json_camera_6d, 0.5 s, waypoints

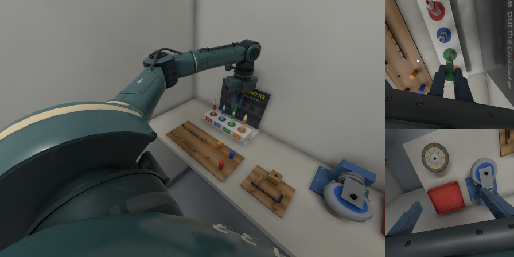R 501 121 182, 0 75 66, -62 -52 59, 110. L 185 -103 621, -1 75 66, 97 -16 19, 17. Base. Head 51 41. Camera 477, 0 -75 -66
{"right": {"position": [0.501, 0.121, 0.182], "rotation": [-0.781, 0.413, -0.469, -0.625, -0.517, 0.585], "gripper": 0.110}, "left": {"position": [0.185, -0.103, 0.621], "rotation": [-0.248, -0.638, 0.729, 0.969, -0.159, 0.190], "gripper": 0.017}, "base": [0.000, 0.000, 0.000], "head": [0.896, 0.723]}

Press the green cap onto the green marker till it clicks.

{"right": {"position": [0.501, 0.121, 0.182], "rotation": [-0.781, 0.413, -0.469, -0.625, -0.517, 0.586], "gripper": 0.110}, "left": {"position": [0.185, -0.077, 0.644], "rotation": [-0.248, -0.638, 0.729, 0.969, -0.160, 0.189], "gripper": 0.000}, "base": [0.000, 0.000, 0.000], "head": [0.895, 0.723]}
